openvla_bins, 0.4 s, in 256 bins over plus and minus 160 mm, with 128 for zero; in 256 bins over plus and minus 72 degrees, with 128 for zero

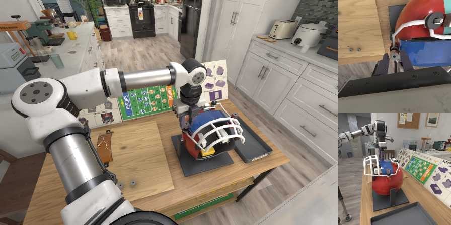R 70 44 576, 0 73 68, 92 -27 29, 32. Base. Head -25 43. Camera 704, 0 -73 -68

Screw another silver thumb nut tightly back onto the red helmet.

128 128 128 128 63 67 0 128 128 128 128 128
